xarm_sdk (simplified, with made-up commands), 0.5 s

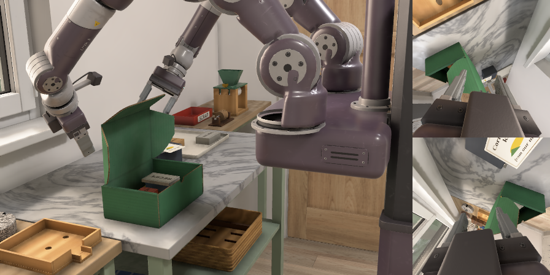R 572 -160 210, 27 58 -77, -84 -26 -48, 66. L 556 169 212, 23 -60 -76, 80 -33 50, 66. Base. Camera -186 1024 503, 43 -87 -26, -90 -44 -2
right.set_servo_cartesian([571.9, -159.5, 209.7, -147.8, 24.7, -58.3])
right.set_gripper_position(596)
left.set_servo_cartesian([556.1, 168.6, 211.6, 146.7, 24.0, 52.7])
left.set_gripper_position(598)
base.move(0.0, 0.0, 0.0)

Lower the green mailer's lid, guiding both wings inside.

right.set_servo_cartesian([568.8, -156.8, 210.1, -147.7, 24.7, -58.4])
left.set_servo_cartesian([553.1, 165.0, 209.4, 146.9, 24.2, 53.4])
base.move(0.3, 0.2, 0.0)
